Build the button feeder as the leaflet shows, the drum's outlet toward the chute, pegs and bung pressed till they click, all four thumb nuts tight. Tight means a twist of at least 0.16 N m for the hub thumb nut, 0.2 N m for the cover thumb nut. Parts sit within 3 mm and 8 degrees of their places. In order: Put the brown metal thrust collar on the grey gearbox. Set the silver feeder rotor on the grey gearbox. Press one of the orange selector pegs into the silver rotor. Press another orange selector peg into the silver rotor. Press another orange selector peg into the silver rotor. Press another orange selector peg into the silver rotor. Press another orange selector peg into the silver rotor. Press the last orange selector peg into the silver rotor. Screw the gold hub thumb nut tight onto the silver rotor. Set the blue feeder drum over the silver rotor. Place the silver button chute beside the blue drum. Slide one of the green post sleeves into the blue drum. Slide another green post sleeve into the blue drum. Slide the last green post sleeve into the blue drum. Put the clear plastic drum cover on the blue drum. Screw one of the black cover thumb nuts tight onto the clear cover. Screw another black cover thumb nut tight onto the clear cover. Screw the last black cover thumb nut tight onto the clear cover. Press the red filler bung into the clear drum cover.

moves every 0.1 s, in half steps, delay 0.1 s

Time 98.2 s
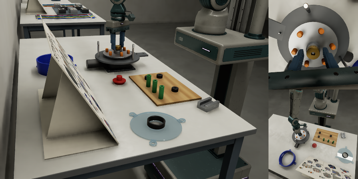C525 R482587550500600500452500412046e529454550

R500500500500400500500
R500498500500400500500
R500500500498400499500e495500545
R500500500498402499500
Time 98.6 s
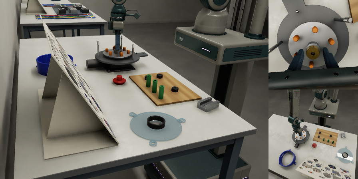C525 R482587550500600500526500403046e528454558

R499500502500402500500
R500500500500400500500
R502500501500400500500
R501500503500400500500
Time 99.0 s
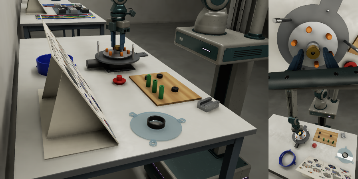C525 R482587550500600500590500456046e527455566

R500500500500400500500
R500500500500400500500
R500500500500400500500
R500500500498400499500
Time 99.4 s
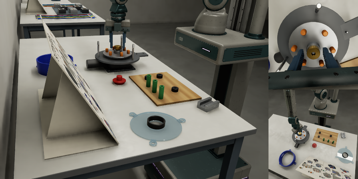C525 R482587550500600500598500521046e526456574

R500500500498408499500
R500500500500440500500
R500500500500476500460
R501500498500498500460
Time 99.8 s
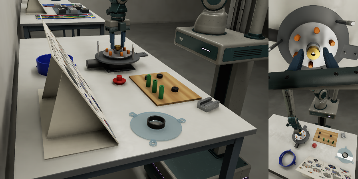C525 R482587550500600500578500563038e526458580

R500500500500512500462
R500500500500550500500
R501500498500588500500
R501502498500606500500
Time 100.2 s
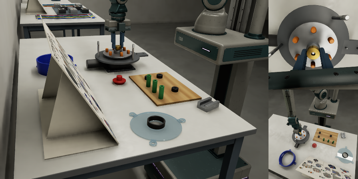C525 R482587550500600500595500532030e526457576

R501502498502610501500
R501500498502610501500
R501500498500610500500
R501500498500610500500
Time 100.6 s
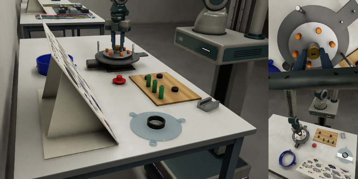C525 R482587550500600500587500451030e527455567

R501500498500610500500
R499500497500610500500
R499500497500610500500
R498500499500610500500
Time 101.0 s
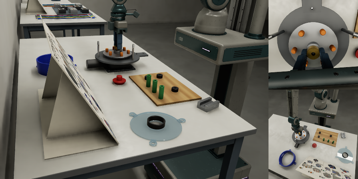C525 R482587550500600500522500403030e528454558

R498500499500610500500e504500465
R500500500502608501500
R500500500502608501500
R500500500500610500500
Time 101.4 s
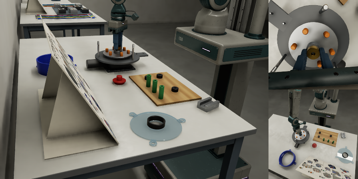C525 R482587550500600500443499418030e529454549

R500500500500610500500
R500500500502610501500
R500500500502610501500
R500500500500610500500
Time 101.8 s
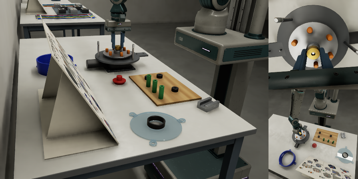C525 R482587550500600500401500487030e530456540

R500500500500610500500
R500500500502608501500e505512461
R500500500500608500500
R500500500500610500500
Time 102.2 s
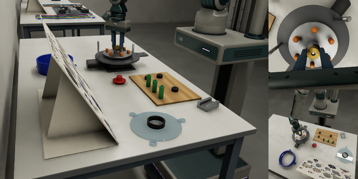C525 R482587550500600499423500564030e531458532

R500500500502610501500
R500500500502610501500
R500498500502602501500
R500498500502562501500
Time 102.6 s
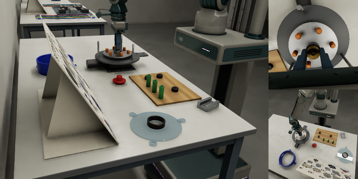C525 R482587550500600499494501600030e533462522

R501498498502522501500
hold
hold
R500498500500496500516
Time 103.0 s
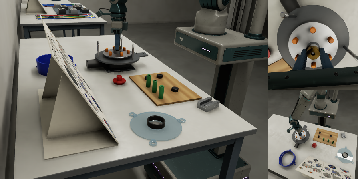C525 R482587550500600500504500600030e533463521

R500498500500486500500
R500500500502452501500
R502502501500416500500
R501500503500398500500
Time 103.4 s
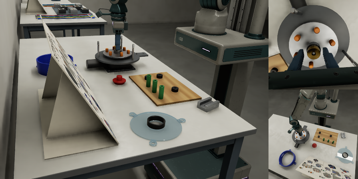C525 R482587549500600500470500595046e532461525

R499498504500394500500
R499500502501396498500
R500500500501396498500
R500500500498396499500
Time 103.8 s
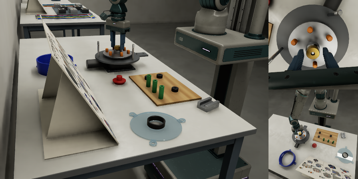C525 R482587550500600500411500545046e531458533

R500500500498396499500
R500500500500396500500
R500500500500396500500
R500500500499396497500
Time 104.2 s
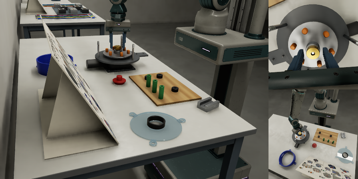C525 R482587550500600500405500468046e530455542

R500500500498396499500
R500500500500396500500
R502500501500396500500
R500500500500396500500
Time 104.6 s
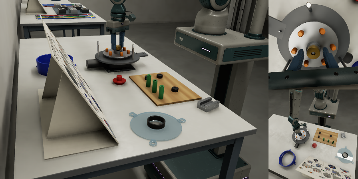C525 R482587550500600500456500410046e529454551

R500500500500396500500
R500500500498396499500
R500500500498396499500
R500500500500396500500
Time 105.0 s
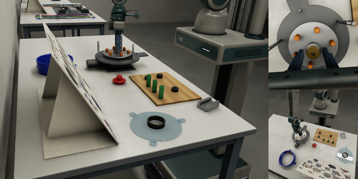C525 R482587550500600499542500409046e528454560

R500500500500396500500
R500500500500396500500
R500500500500396500500
R500500500500396500500
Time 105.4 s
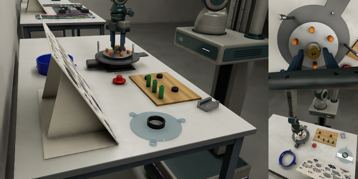C525 R482587550500600500591500458046e527455568

R500500500500402500500
R500500500500438500500
R500500500500476500460
R501500498500498500460
